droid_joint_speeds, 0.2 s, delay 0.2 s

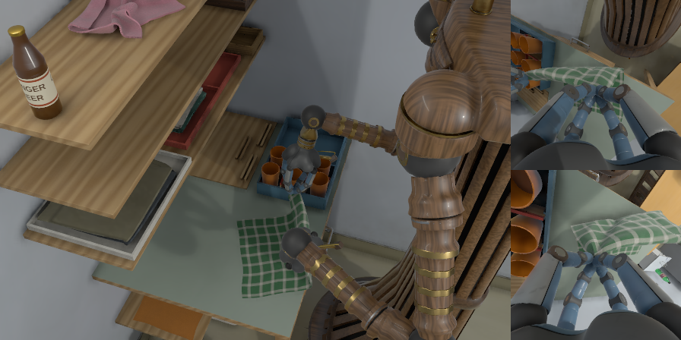R joints -6 -18 0 124 17 -94 -54, 425 -114 191, 14 32 -94, 41 84 34, 10, tips 0 -21 175, 7 -4 176, 1 8 177, -7 -3 175. L joints -63 -41 37 127 48 -77 4, 329 138 191, -2 -48 -88, -89 41 -21, 0, tips 0 10 179, 10 0 179, 0 -10 179, -9 0 177. Torso joints 628. Base. Camera 206 1070 1594, 19 -65 -74, -96 -27 -2

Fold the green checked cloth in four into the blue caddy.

[-0.07, 0.19, -0.08, -0.31, -0.19, 0.10, 0.09, 1.00, 0.000, 0.000, 0.000, 0.000, 0.000, 0.000, 0.000, 0.000, 0.000, 0.000, 0.000, 0.000, -0.01, 0.14, -0.27, -0.04, -0.98, -0.04, 0.42, 1.00, 0.000, 0.000, 0.000, 0.000, 0.000, 0.000, 0.000, 0.000, 0.000, 0.000, 0.000, 0.000, 0.000, 0.000, 0.000, 0.00]
